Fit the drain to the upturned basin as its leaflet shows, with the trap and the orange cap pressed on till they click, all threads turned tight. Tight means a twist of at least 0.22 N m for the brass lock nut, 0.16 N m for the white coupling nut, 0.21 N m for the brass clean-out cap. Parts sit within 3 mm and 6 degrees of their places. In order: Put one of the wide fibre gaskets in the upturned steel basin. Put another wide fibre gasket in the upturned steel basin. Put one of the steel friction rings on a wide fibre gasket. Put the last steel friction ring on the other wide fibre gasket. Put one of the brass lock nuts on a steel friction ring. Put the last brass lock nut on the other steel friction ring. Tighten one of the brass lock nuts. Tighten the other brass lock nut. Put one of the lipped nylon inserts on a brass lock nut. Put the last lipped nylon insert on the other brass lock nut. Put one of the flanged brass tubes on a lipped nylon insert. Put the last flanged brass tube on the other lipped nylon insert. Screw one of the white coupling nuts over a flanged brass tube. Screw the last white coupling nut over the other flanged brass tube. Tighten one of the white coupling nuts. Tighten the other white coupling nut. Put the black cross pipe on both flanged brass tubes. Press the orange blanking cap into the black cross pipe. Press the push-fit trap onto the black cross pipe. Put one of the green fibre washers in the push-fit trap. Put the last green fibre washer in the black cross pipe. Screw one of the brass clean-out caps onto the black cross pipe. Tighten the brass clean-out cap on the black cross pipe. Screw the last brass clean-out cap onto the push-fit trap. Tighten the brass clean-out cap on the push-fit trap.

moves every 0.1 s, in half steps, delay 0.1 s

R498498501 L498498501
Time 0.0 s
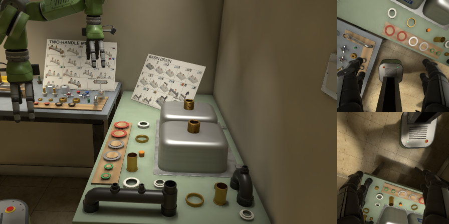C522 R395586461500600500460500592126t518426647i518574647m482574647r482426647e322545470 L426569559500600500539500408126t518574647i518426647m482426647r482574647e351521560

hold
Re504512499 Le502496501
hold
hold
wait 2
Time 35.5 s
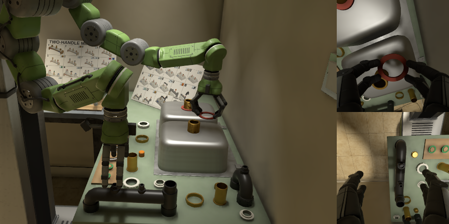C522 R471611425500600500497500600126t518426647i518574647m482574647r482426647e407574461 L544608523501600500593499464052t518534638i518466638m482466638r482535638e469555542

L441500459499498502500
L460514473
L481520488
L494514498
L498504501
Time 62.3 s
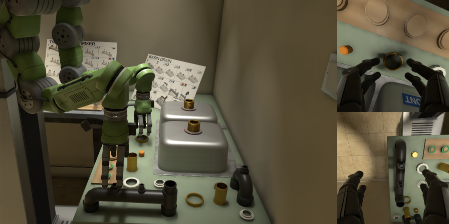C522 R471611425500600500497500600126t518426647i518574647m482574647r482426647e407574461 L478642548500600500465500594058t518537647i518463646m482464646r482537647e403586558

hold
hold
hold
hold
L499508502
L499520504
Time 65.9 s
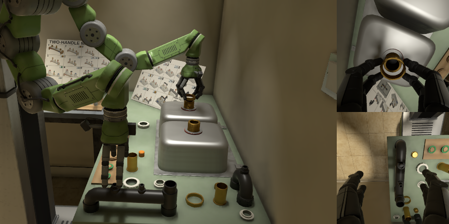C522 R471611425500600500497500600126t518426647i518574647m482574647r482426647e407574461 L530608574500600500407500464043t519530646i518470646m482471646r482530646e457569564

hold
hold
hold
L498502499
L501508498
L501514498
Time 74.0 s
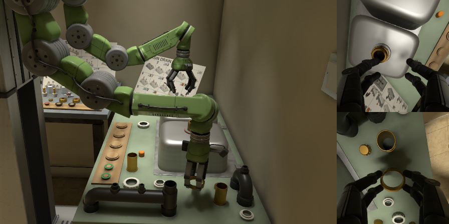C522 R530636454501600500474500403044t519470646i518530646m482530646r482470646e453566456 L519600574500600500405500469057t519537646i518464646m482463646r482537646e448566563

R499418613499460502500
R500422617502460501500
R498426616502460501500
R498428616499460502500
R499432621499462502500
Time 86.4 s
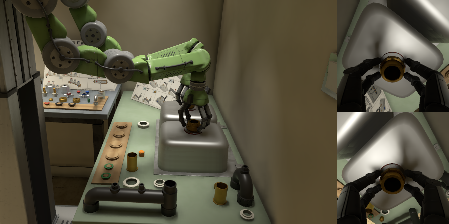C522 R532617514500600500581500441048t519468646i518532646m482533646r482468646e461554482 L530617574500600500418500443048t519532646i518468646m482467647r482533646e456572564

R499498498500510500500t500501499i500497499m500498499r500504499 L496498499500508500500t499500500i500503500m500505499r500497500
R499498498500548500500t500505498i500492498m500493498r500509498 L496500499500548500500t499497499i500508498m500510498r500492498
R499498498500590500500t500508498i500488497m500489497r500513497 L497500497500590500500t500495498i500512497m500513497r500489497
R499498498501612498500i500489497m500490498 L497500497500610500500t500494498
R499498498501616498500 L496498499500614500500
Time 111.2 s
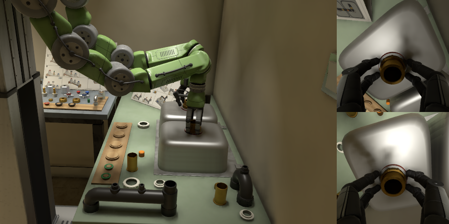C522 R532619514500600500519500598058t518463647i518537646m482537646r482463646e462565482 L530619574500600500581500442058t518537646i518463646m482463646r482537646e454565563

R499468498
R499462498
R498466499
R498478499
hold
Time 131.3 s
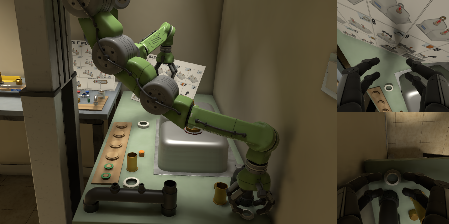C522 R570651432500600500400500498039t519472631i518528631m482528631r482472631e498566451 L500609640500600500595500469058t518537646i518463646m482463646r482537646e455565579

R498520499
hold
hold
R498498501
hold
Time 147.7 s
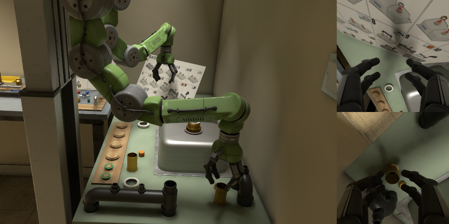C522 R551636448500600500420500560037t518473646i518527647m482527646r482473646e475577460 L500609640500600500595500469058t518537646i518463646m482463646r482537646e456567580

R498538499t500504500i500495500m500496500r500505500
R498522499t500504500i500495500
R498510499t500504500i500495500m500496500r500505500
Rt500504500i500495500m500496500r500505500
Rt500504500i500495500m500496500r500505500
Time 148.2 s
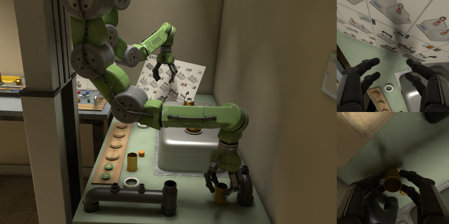C522 R551643449500600500420500560027t518478646i518521647m482522646r482478646e475578460 L500609640500600500595500469058t518537646i518463646m482463646r482537646e456566580

Rt500504500i500494500m500496500r500505500
Rt500504500i500494500m500496500r500505500
Rt500499500i500500499m500496500r500500501
R498496499i500500499m500496500r500499500
R498488499t500502499i500495498m500498499r500504498
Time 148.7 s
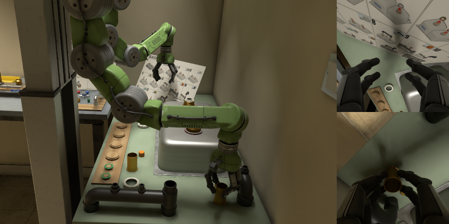C522 R551643449500600500420500560021t518481647i518518647m482518647r482482647e475578460 L500609640500600500595500469058t518537646i518463646m482463646r482537646e456566580

R498478501t500509498i500488497m500493498r500511496
R494468513t500512496i500484495m500490496r500515494
R490462526500502500500t500510497m500490496r500514495
R484446547t500509496i500483493m500488495r500515494
R480428567500502500500t500510496i500482492m500486494r500516494
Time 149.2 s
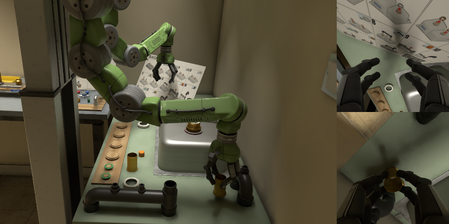C522 R550635453500600500420500560016t519484646i518516647m482515646r482484646e474577461 L500609640500600500595500469058t518537646i518463646m482463646r482537646e456566580

R476418580500502500500t500511496i500480492m500485494r500518493
R473416588
R472418592501502502500t499511496i500481492
R472422594r500517493
R470426598502502501500
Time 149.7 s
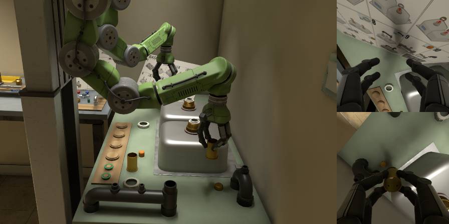C522 R544613476501600500421501562015t519484646i518515646m482514645r482485646e470573467 L500609640500600500595500469058t518537646i518463646m482463646r482537646e456566580

R468430599
R467436603501502502500
R468442605
R470454600
R471470587502502501500
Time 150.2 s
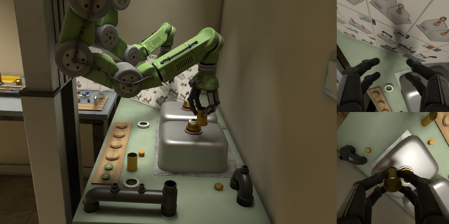C522 R536596504500600500422501563015t519484646i518515646m482514645r482485646e470563474 L500609640500600500595500469058t518537646i518463646m482463646r482537646e456566580

R480492561
R488506532
R495508511
hold
hold
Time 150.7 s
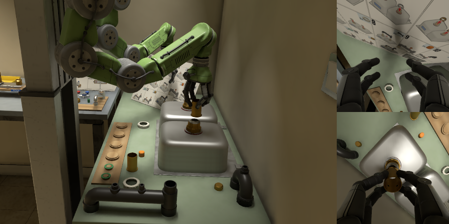C522 R533595516500600500423500564015t519484646i518515646m482514645r482485646e471561479 L500609640500600500595500469058t518537646i518463646m482463646r482537646e456566580

hold
hold
hold
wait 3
R496506493499500504500
R495514490498500506500
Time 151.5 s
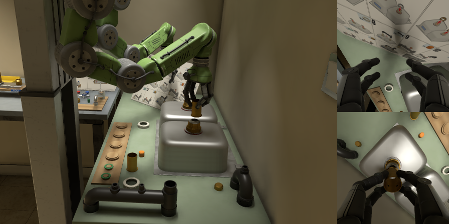C522 R533596516500600500423500564015t519484646i518515646m482514645r482485646e471561479 L500609640500600500595500469058t518537646i518463646m482463646r482537646e456566580

R495518490499500504500
R495518494
R497516497e499504498
R497512497e499500498
Re498500499
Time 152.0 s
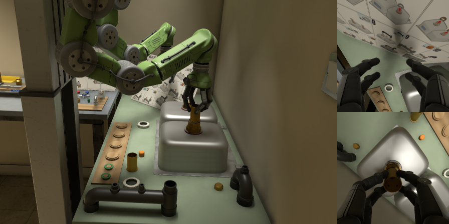C522 R532600514497600499423498564015t519484646i518515646m482514645r482485646e470562478 L500609640500600500595500469058t518537646i518463646m482463646r482537646e456566580

Ri501481492m501487495r501517493
hold
hold
Rt499506498i501490497m501493498r501509497
Rt501500500i500499500m500499500r500501500
Rt500499500i500501500m500501500r500499500
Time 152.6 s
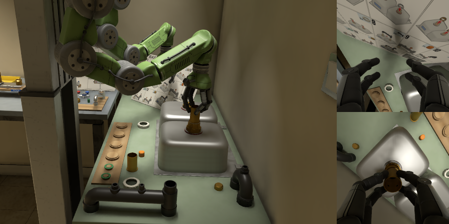C522 R532601514497600499423498564015t519484646i518516647m482515645r482484646e470562478 L500609640500600500595500469058t518537646i518463646m482463646r482537646e456566580

Rt500498500i500501500m500501500r500499500
Ri500502499m500502499r500498499
Rt500498499i500502499m500502499r500498499
Rt500491500i500510499m500510500r500491500
Rt499490500i500511500m500512501r500490501
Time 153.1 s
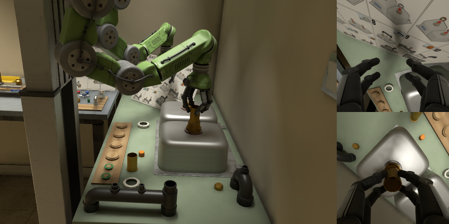C522 R532601514497600499423498564021t519481646i518519647m482517645r482481646e470562478 L500609640500600500595500469058t518537646i518463646m482463646r482537646e456566580

Rt499494500i500508500m500509501r500493500
R498500499t499498500i500503500m500504500r500497500
Rm500500501
Ri500499500
R499498498
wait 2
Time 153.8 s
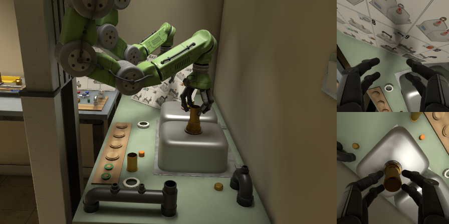C522 R532601514497600499423498564038t518473646i518527646m482527647r482473646e470562478 L500609640500600500595500469058t518537646i518463646m482463646r482537646e456566580

R499484498
R499466498
R499450489501500498500
R504444474
R514458441501500498500
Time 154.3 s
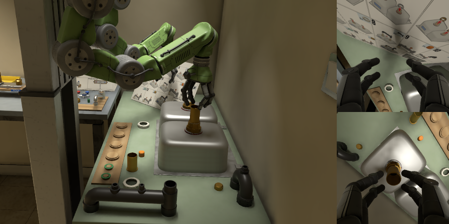C522 R532593513498600500423499564038t518473646i518527646m482527647r482473646e470558478 L500609640500600500595500469058t518537646i518463646m482463646r482537646e456566580

R523482411501500498500
R525506389501500498500
R525522378
R519530376499500498500
R512534376
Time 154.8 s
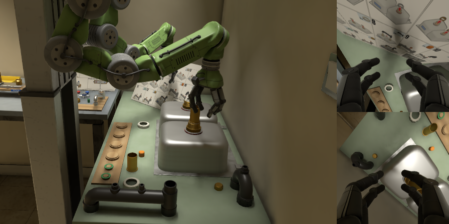C522 R538592486499600501423499564038t518473646i518527646m482527647r482473646e468555471 L500609640500600500595500469058t518537646i518463646m482463646r482537646e456566580

R504536376
R498538374
R492538374
R487538377
R482536386
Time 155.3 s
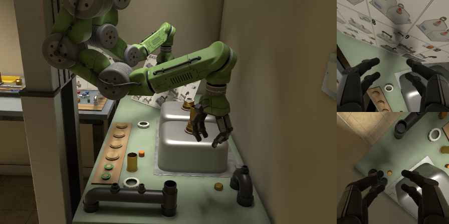C522 R538602452500600501423499564038t518473646i518527646m482527647r482473646e465561463 L500609640500600500595500469058t518537646i518463646m482463646r482537646e456566580

R483530399
R485522426
R491514455
R494508479
hold
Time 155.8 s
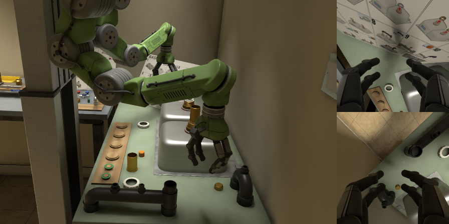C522 R534609432500600501423500564038t518473646i518527646m482527647r482473646e464564458 L500609640500600500595500469058t518537646i518463646m482463646r482537646e456566580

hold
hold
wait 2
R498498501
hold
hold
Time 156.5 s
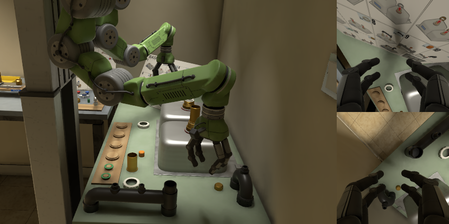C522 R534609432500600500423500564038t518473646i518527646m482527647r482473646e464564458 L500609640500600500595500469058t518537646i518463646m482463646r482537646e456566580

hold
B497500500
B487500500
B473500500
B460500500
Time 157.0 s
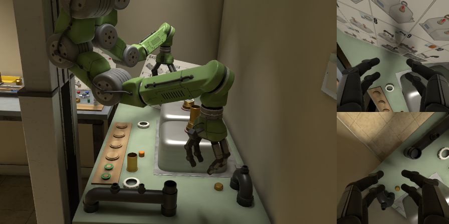C522 R532610432499600500423500564038t518473646i518527646m482527647r482473646e462564458 L497610640499600500595500469058t518537646i518463646m482463646r482537646e453566580

B450500500
B443500500
B439500500
B440501500
B444501500
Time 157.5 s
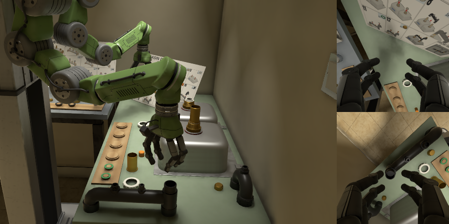C522 R500609431500600500423500564038t518473646i518527646m482527647r482473646e434564458 L466609639500600500595500469058t518537646i518463646m482463646r482537646e426566579

B451500500
B461500500
B473500500
B487500500
R508504500
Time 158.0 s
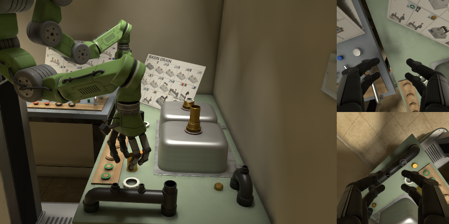C522 R478608431501600500423501564038t518473646i518527646m482527647r482473646e410564457 L444609638501600500595499469058t518537646i518463646m482463646r482537646e402566579

hold
hold
hold
hold
L502490488i500501500r500499500 B500500500
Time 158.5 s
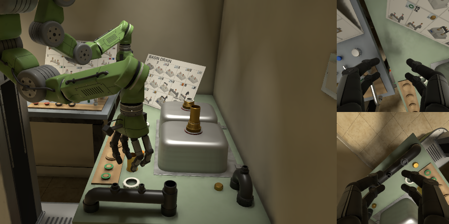C522 R480609431500600500423500564038t518473646i518527646m482527647r482473646e409564457 L446609638500600500595500469058t518537646i518463646m482463646r482537646e401566578

L519486472t500494500i500507500m500506500r500494500
L545490447500502500500t500493501m500507501r500493501
L564498421t500496500m500506500r500494500
L571504403i500501500m500501500r500499500
L572508394t500496500i500504500m500504500r500495500
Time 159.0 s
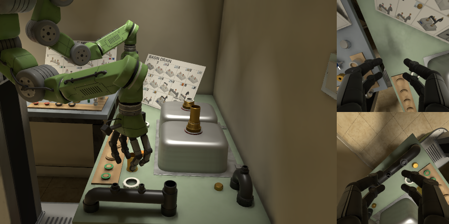C522 R480609431500600500423500564038t518473646i518527646m482527647r482473646e409564457 L456608625500600500595500469046t518531646i518469646m482468646r482531647e402566575

L568510387499502498500i500505499m500505499r500495499
L566512386t500491498i500512497m500513497r500487497
L563514383t500498500i500502500m500502500r500498500
L561516383498502499500t500496500i500504500m500504500r500495500
L554518378t500502501i500496502m500496502r500504502
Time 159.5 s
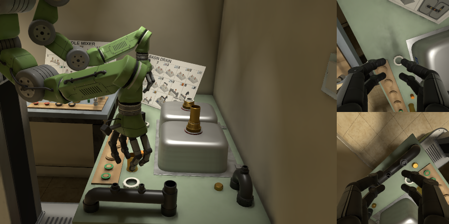C522 R479609431500600500423500564038t518473646i518527646m482527647r482473646e409564457 L474611593500600501595500467032t518525646i518476645m482476645r482523645e404570568

L548518377t500502501r500503501
L540518374
L532518374499502498500
L521518370
L513518368
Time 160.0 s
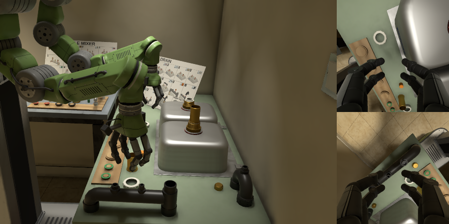C522 R479609431500600500423500564038t518473646i518527646m482527647r482473646e409564457 L485616559500600501594500466037t518527647i518474647m482473647r482526647e410573562

L505520368496502499500
L496520369
L487520371
L481520371498502499500
L474524373
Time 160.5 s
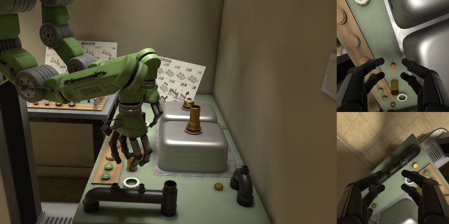C522 R480609430500600500423500564038t518473646i518527646m482527647r482473646e409564457 L484622523500600501594500465037t518527647i518473647m482473647r482527647e414575553

L467526375
L465528383
L466528398
L473526429498502499500
L482522461
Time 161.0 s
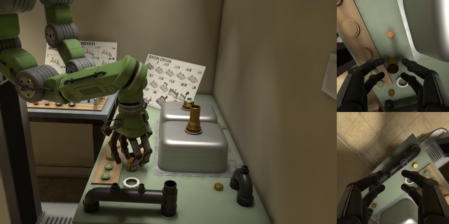C522 R479609430500600500423500564038t518473646i518527646m482527647r482473646e409564457 L475630492500600501593500464037t518527647i518473647m482473647r482527647e416575541

L492512485
hold
hold
L499500502498500499500
L499500502
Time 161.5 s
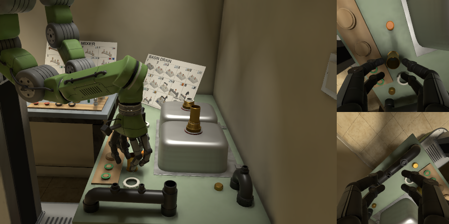C522 R479609430500600500423500564038t518473646i518527646m482527647r482473646e409564457 L474632489500600501593500463037t518527647i518473647m482473647r482527647e416576539

hold
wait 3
L499498504
L498498506
hold
hold
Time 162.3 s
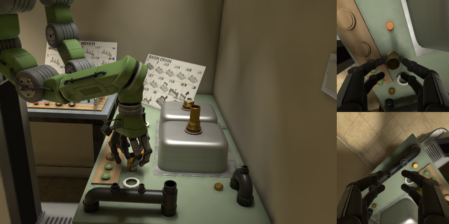C522 R479609430500600500423500564038t518473646i518527646m482527647r482473646e409564457 L474632489500600500593500463037t518527647i518473647m482473647r482527647e416576540

hold
L498510501
L498522501
L498536501
L499544502t500497500i500503500m500503500r500497500
L499538502t500494500i500505500m500505500r500495500
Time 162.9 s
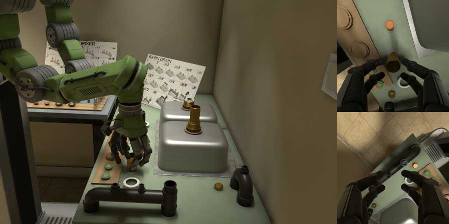C522 R479609430500600500423500564038t518473646i518527646m482527647r482473646e409564457 L474637489500600500593500463037t518527647i518473647m482473647r482527647e415577540

L499524502i500505500
L498510501t500494500i500505500m500505500r500495500
L498502501t500494500i500505500m500505500r500495500
Lt500494500i500505500m500505500r500495500
Lt500494500i500505500m500505500r500495500
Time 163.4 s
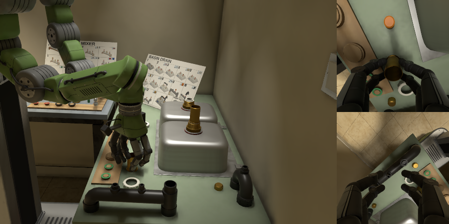C522 R480609430500600500423500564038t518473646i518527646m482527647r482473646e409564457 L474643489500600500593500463023t518519647i518480647m482479647r482520647e415577540

Lt500499500i500505500m500501500r500495500
Lt500497499i500503499m500504499r500497499
L499496502t500493497i500510496m500511496r500491496
L499482502t500487495i500516493m500518493r500484493
L500464506t500486494i500518492m500519492r500482492
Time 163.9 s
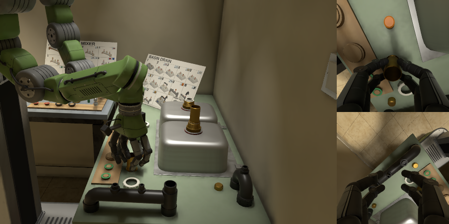C522 R479609430500600500423500564038t518473646i518527646m482527647r482473646e409564457 L474643489500600500593500463016t519516647i518483647m482482647r482517647e415577540

L502440528t500488495r500483493
L510420555m500517493
L521420584t499489495
L527428602
L535436611502502501500
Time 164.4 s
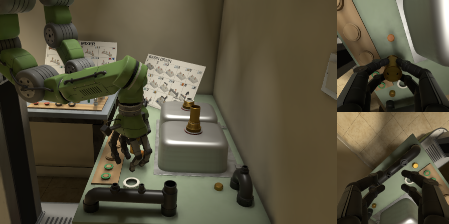C522 R479609430500600500423500564038t518473646i518527646m482527647r482473646e409564457 L477627500501600500593499463013t519513646i518485646m482484646r482516646e414576545

L543440613
L549446613
L554450611
L562450607
L569450604
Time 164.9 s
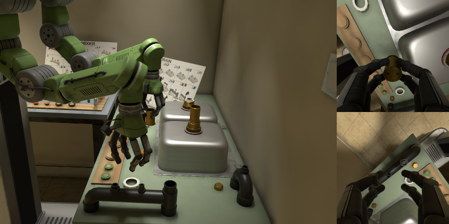C522 R479609430500600500423500564038t518473646i518527646m482527647r482473646e409564457 L490611530501600499593499463013t519513646i518485646m482484646r482516646e419571553

L574452602
L577454599
L582456594500502500500
L585460591
L583466584
